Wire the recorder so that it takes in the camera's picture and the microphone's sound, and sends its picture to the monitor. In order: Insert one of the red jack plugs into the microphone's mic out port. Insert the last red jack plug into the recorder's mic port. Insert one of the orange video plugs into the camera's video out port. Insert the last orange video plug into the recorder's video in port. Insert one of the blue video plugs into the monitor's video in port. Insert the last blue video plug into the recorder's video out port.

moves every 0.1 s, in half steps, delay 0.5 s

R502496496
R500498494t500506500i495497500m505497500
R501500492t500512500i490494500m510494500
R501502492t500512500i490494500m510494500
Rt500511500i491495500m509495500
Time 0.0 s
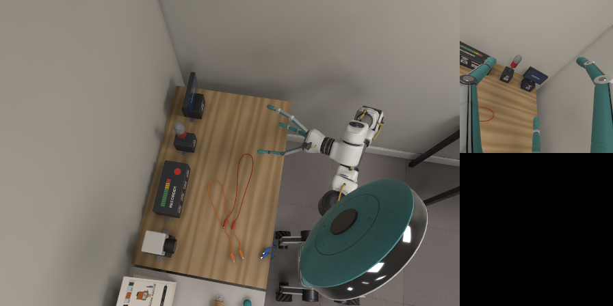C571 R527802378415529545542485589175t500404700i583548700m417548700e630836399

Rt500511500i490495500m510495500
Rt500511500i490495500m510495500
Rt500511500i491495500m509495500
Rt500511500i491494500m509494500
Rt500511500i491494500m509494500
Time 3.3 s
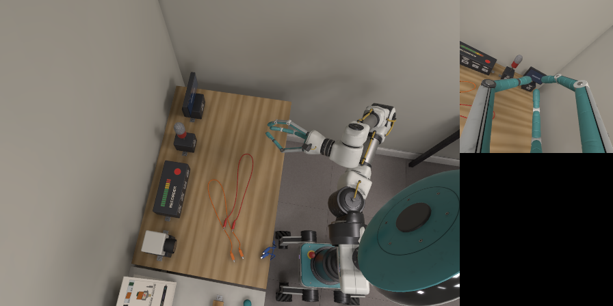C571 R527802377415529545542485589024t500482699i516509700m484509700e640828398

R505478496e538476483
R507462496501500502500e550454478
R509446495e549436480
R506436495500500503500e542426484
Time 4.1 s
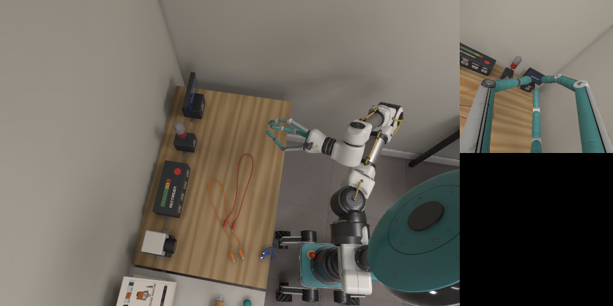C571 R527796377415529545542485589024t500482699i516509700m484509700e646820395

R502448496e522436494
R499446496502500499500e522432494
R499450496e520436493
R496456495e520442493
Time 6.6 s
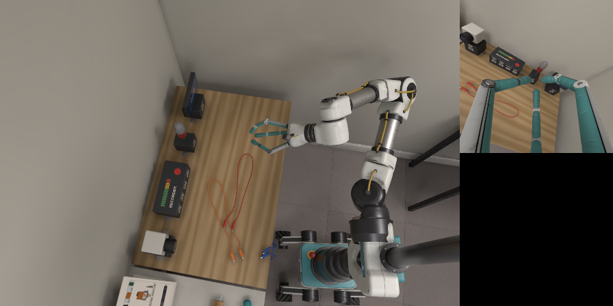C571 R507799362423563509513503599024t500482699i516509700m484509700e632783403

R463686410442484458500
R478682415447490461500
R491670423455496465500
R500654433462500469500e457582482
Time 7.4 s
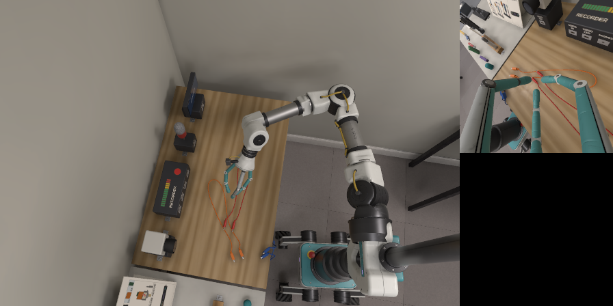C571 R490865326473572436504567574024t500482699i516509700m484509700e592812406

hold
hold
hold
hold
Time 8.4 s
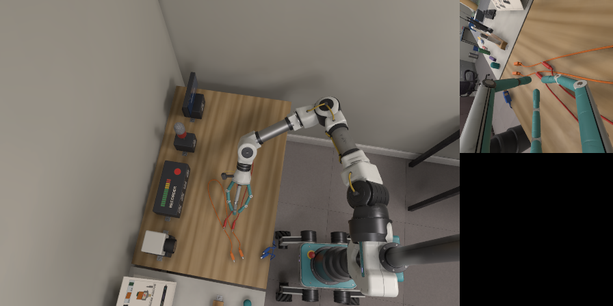C571 R492886317481564425515577562024t500482699i516509700m484509700e587824403

R501506492
R500516482
R499528472
R498536464
R498542462502502499500
R498544464
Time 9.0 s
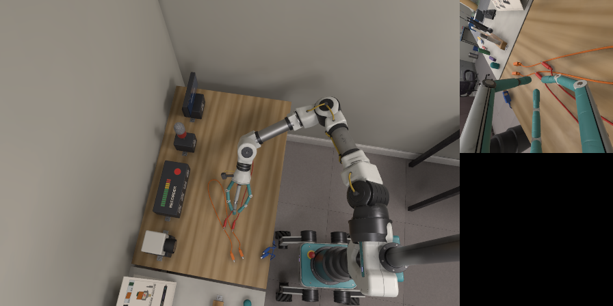C571 R492886317481564425515577562024t500482699i516509700m484509700e587824402

R497536473
R500530482
R501524489
R501520492
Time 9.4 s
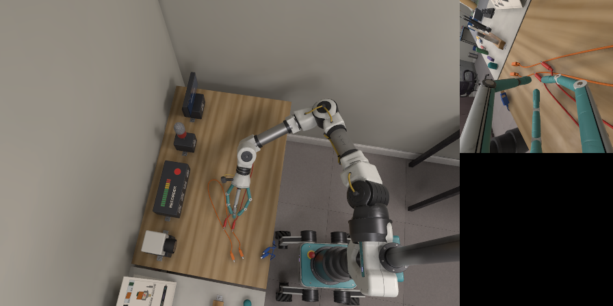C571 R491892312482564425515577562024t500482699i516509700m484509700e585829400

hold
hold
hold
Rt500501500i486493498m514493498
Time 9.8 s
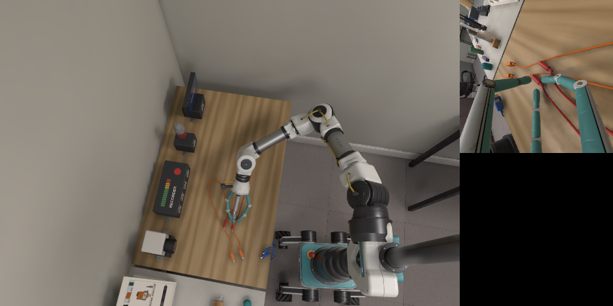C571 R490899308481564426516577562024t500482699i516509700m484509700e583833399

Ri486494499m515494498
hold
R502498499i493499499m507499499
hold
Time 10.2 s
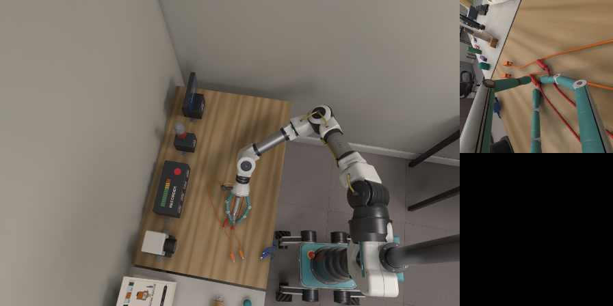C571 R490901307481564426516577562023t500482699i515508699m484508699e583834398

hold
hold
hold
hold
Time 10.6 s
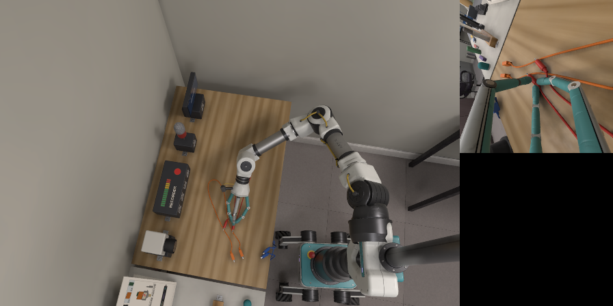C571 R490901307481564426516577562010t500482699i508503700m492503699e582834398

R502484499
R502468499
R500442503
R498426507
R496432511
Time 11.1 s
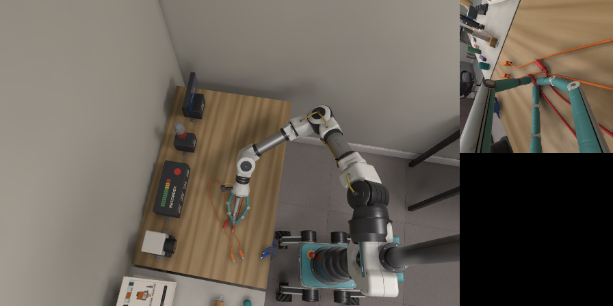C571 R490901307481564426516577562010t500482699i508503700m492503700e583834398

R495448512
R498472510
R500486503
hold
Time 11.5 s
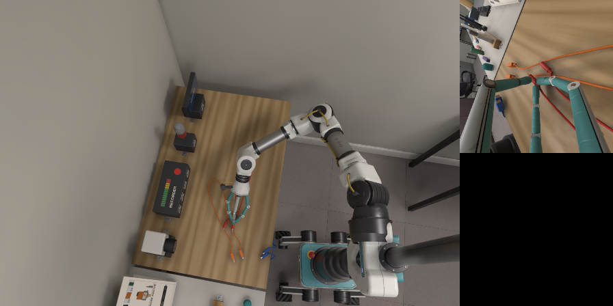C571 R490893308481564426516576562010t500483699i508503700m492503700e583830400

hold
hold
hold
hold
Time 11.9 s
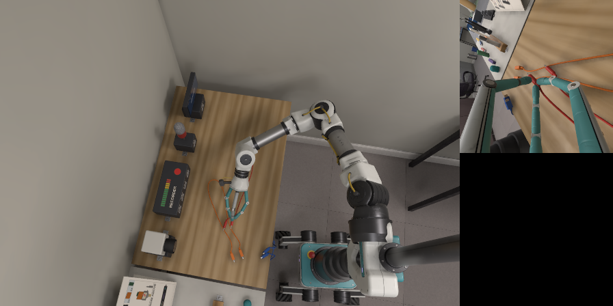C571 R489887310481565426516576562010t500483699i508503700m492503700e583827401

hold
R503498497
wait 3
R501498507503504500500
R497496521506512498500
R494494545512526492500
R492492566516538488500
R488490583521550484500
R487490591524554484500
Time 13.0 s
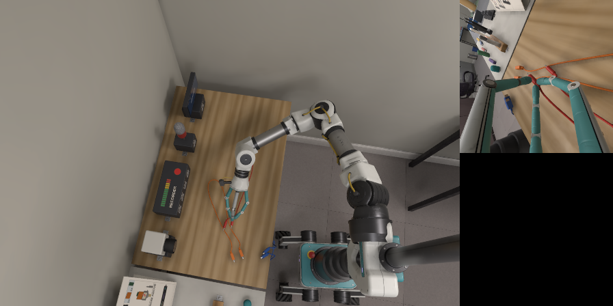C571 R489887310481564426516576562010t500483699i508503700m492503700e584827401

R485490598524558484500
R485492601522560486500
R483494605518562490500
R482496607514564495500
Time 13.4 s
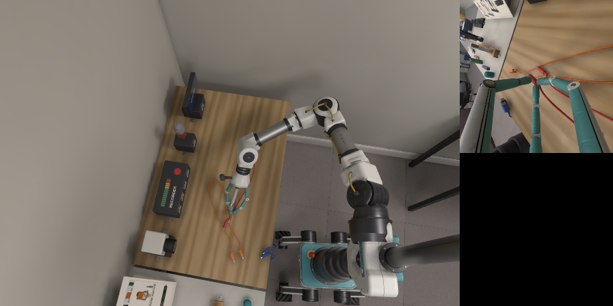C571 R487887320473571435531571564010t500483699i508503700m492503700e588820404

R483498608511564504500
R485500607506564510500
R486502605502562517500
R487506600499560523500
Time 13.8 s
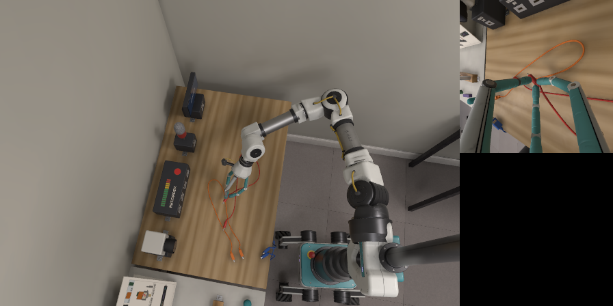C571 R483886340460582458560558556010t500483699i508503700m492503700e593811406

R487506597497558530500
R485508595495558531500
R476512593495556531500
R459514587494550529500
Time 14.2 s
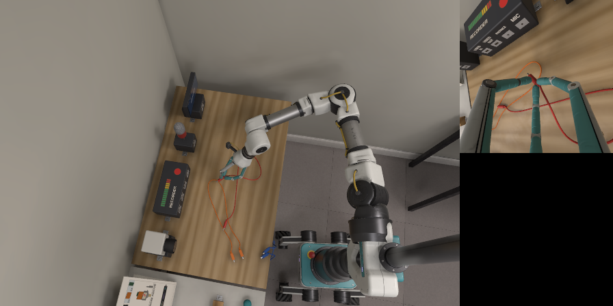C571 R479887361446582482576557531010t500483699i508503700m492503700e600805407

R442518570496538522500
R435516550499526514500
R440514529501514507500
R452508513
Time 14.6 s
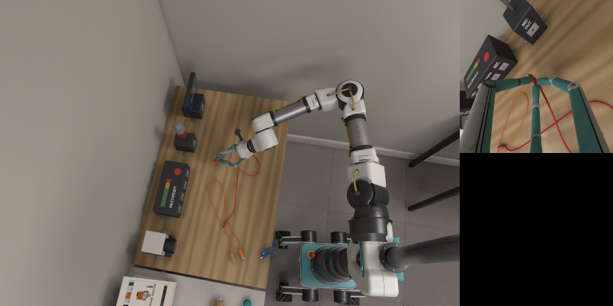C571 R475888381430571503571570503010t500483699i508503700m492503700e603801408

R473504505e475516496
hold
hold
R503496497
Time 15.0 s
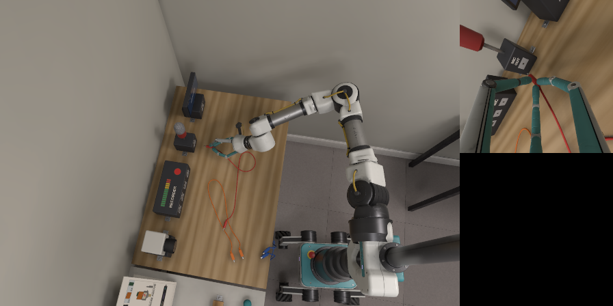C571 R464891394423562517560579486010t500483699i508503700m492503700e597809407

hold
hold
R497498497
R492500497500498503500
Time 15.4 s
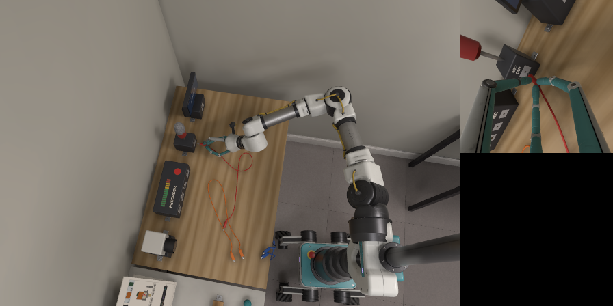C571 R459892396423561518559579486010t500483699i508503700m492503700e594811406

R489502499
R490500498
R493498498501498502500
R493496498
R492496499
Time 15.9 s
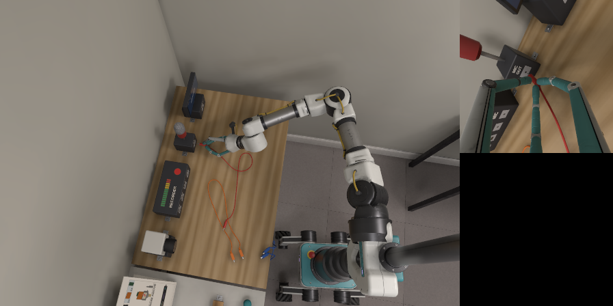C571 R459892396423561518559579486010t500483699i508503700m492503700e593811406

R492496499
R492496499
R492494499
hold
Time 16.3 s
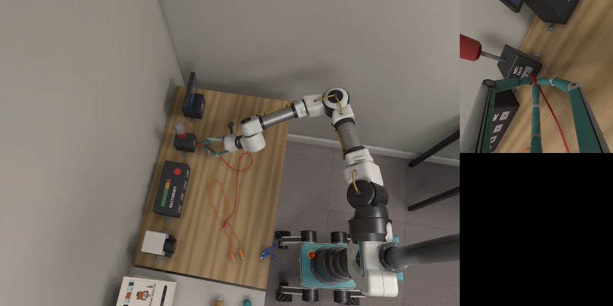C571 R457892396422560517559580487010t500483699i508503700m492503700e592812406

R494496500
R496496498
hold
hold
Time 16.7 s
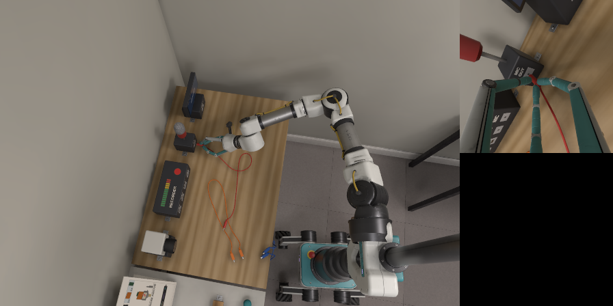C571 R455892396422560517559580487010t500483699i507504700m493504700e591813406

R494494500
R490492501
R486490502
R484488503
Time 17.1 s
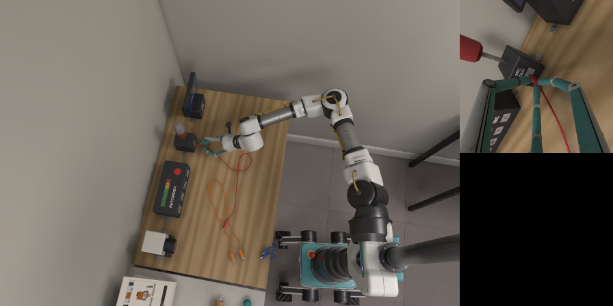C571 R455892396422560517559580487011t500483699i507505700m493505700e591813406

R486490502
R483490502
R480492502i493495498m506494498
R480492502i493494497m506492498
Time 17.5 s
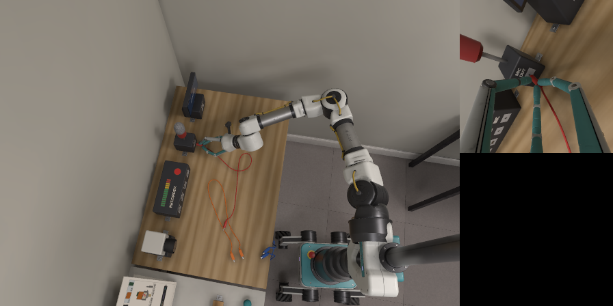C571 R454892396422560517559580487011t500483699i507505700m493506700e590814405

R482494500i493492497
Ri493493497
Ri493494498
hold
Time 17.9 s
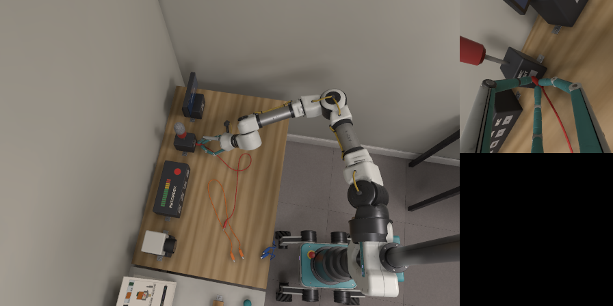C571 R453891397422561517559579487014t500483699i508508700m493509700e589814405

hold
R494498500
R499500498
R505504496
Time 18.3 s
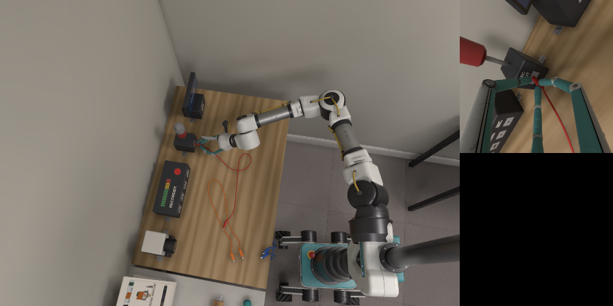C571 R451891397423561517559579487014t500483699i508508700m493508700e589815405

R509504495
R510504496
R510502496i493499498m506497498
Rm506499498
R506498495i495502499m506501499
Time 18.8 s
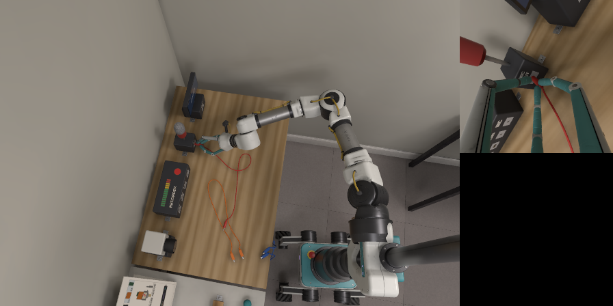C571 R452892397422560517559580487012t500483699i508505700m493506700e589814405

Rm505501499
hold
Rm504501499
Ri496501499m503501499
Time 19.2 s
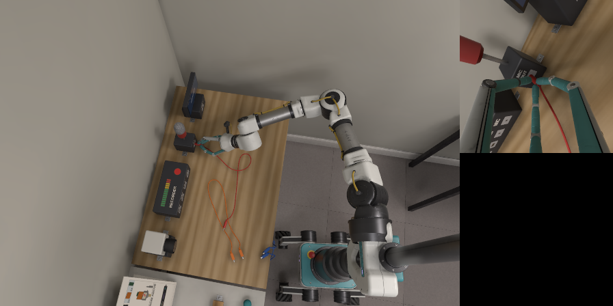C571 R453892397422560517558580487009t500483699i507502700m493502700e590814405

R506494498i499500500m501500500
R510486496t500499500i501500500m499500500
R526466493t500498500i501501500m499501500
R541448486500498500500t500497500i503502500m497502500
R558440457500484500500t500495500i509507500m490506500
R564448425500470500500t500497500m492506500
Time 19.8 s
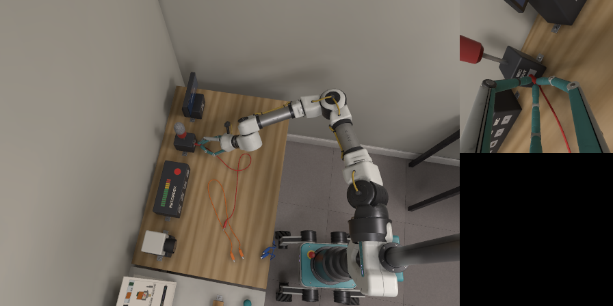C571 R453892396422560517558580487009t500483699i507502700m493502700e590814405

R562468395500454497500t500501500i505505500
R556486376500444497500t500503500
R549496371500440497500t500504500
R546498374500442497500t500502500
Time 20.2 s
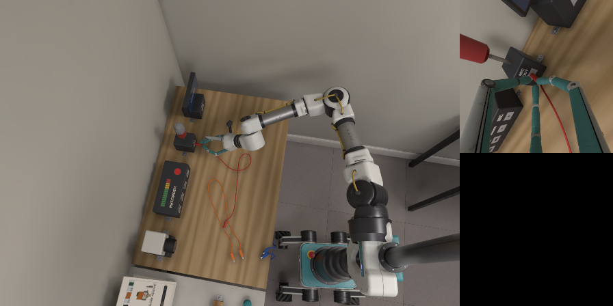C571 R458887395422560517559580488013t500480699i509503700m491504700e596808407

R542498375500442500500
R540498376500444500500
R541500374500442500500
R541498365500440500500
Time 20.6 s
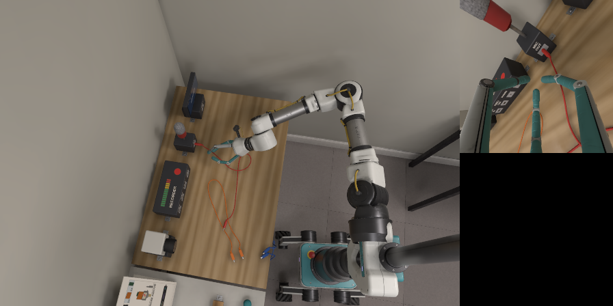C571 R469882375421562494561579505025t500480699i516509700m484509700e604802408

R539500359499438498500
R537502358500438497500
R525514368502448499500
R510534387500460500500e441564485
